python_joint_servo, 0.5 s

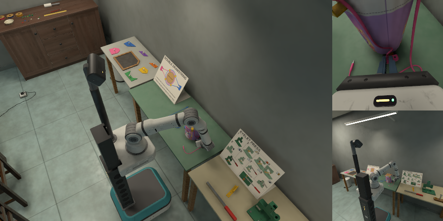R joints 29 64 98 58 53 -157, 556 -105 47, 15 69 -71, 98 -22 0, 7. Torso joints 611. Base. Camera -224 -936 1718, 33 57 -76, 86 -52 -2
arm.servo_j([0.511, 1.114, 1.702, 1.017, 0.923, -2.748])
arm.gripper.move(0.007)
torso.move(0.611)
base.move(0.000, 0.000, 0.000)

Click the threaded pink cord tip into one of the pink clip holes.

arm.servo_j([0.513, 1.125, 1.697, 1.024, 0.921, -2.759])
arm.gripper.move(0.000)
